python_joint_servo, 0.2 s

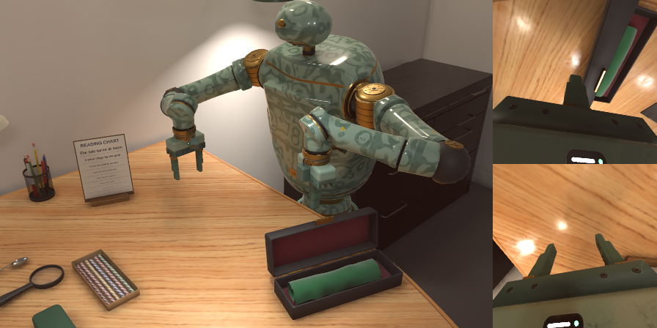R joints 77 38 -63 115 126 -136 31, 464 -163 862, 0 0 -100, 100 0 0, 72. L joints 91 73 -69 138 136 -123 -90, 370 286 922, 1 0 -100, 30 95 1, 0. Torso joints 223. Base. Camera 1132 997 1584, -54 -70 -47, -78 62 -3
right.servo_j([1.337, 0.664, -1.104, 2.012, 2.195, -2.377, 0.545])
right.gripper.move(0.072)
left.servo_j([1.582, 1.266, -1.200, 2.411, 2.373, -2.139, -1.568])
left.gripper.move(0.000)
torso.move(0.223)
base.move(0.000, 0.000, 0.000)

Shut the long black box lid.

right.servo_j([1.337, 0.665, -1.103, 2.013, 2.195, -2.377, 0.545])
left.servo_j([1.474, 1.276, -1.203, 2.414, 2.229, -2.054, -1.635])
